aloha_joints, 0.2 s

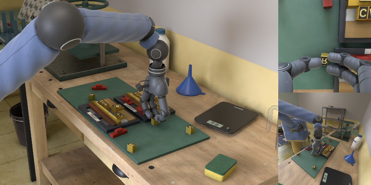R joints 0 131 -13 102 -68 37 49, 533 -745 916, 0 0 -100, 56 83 0, 11, tips 0 -18 159, 15 16 160, -15 16 160. Torso joints 399. Base. Camera -680 -1281 1626, 81 41 -42, 45 -89 1
[0.005, 2.283, -0.222, 1.788, -1.192, 0.645, 0.856, 0.07, 0.000, -0.018, 0.159, 0.015, 0.016, 0.160, -0.015, 0.016, 0.160, 0.399, 0.000, 0.000, 0.000]

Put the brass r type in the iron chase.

[0.006, 2.297, -0.216, 1.778, -1.201, 0.663, 0.846, 0.00, 0.000, -0.013, 0.156, 0.015, 0.012, 0.158, -0.015, 0.012, 0.158, 0.399, 0.000, 0.000, 0.000]
